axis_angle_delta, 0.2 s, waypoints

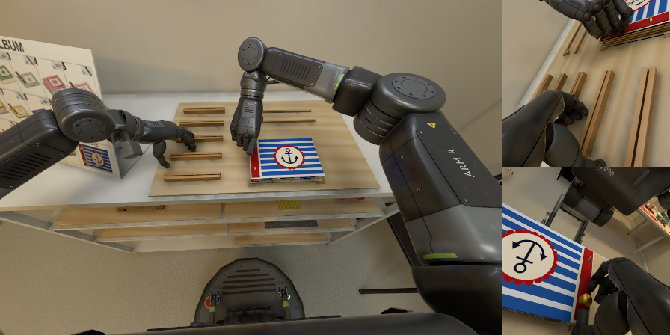R 475 -27 893, 0 1 -100, -97 25 0, 16, tips 17 25 106, 17 69 108, 6 43 74, -9 40 66, -21 39 60. L 460 187 883, 1 0 -100, -70 71 -1, 69, tips 15 -5 124, 21 -89 125, 5 -89 125, -13 -89 122, -27 -92 108. Base. Head -3 47. Camera 142 -3 1269, 57 -4 -82, -5 -100 1

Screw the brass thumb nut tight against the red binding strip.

right position: 0.1 -0.1 0.0; rotation: -0.87 -0.37 -0.33 0.5; gripper: 1.6; thumb: 0.0 0.0 0.0; index: 0.0 0.0 0.0; middle: 0.0 0.0 0.0; ring: 0.0 0.0 0.0; little: 0.0 0.0 0.0
left position: -0.1 0.0 -0.5; rotation: 0.42 0.90 0.12 0.2; gripper: 6.9; thumb: 0.1 -0.1 0.0; index: 0.0 0.1 0.0; middle: 0.0 0.0 0.0; ring: 0.0 0.1 0.0; little: 0.0 0.0 0.0
base: 0.0 0.0 0.0
